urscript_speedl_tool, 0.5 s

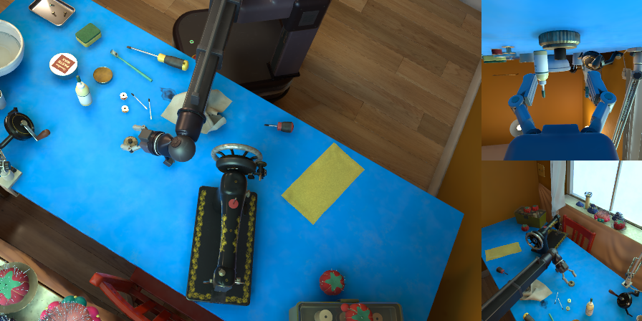R -156 1202 552, -79 50 35, -41 0 -91, 57. Camera 1250, 13 92 38, 99 -14 0

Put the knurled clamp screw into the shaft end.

speedl(in_tool([0.050, 0.000, 0.028, 0.00, 0.00, 0.00]), a=5)
rq_move(46)
